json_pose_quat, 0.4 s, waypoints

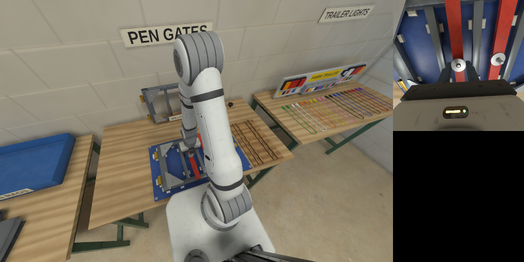R 385 36 65, 0 0 -100, 0 -100 0, 35. Base. Camera -4 126 776, 60 -20 -78, -31 -95 0
{"arm": {"position": [0.385, 0.036, 0.065], "rotation": [0.000, 1.000, 0.002, -0.001], "gripper": 0.035}, "base": [0.000, 0.000, 0.000]}

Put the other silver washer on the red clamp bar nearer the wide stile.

{"arm": {"position": [0.386, 0.036, 0.050], "gripper": 0.000}}
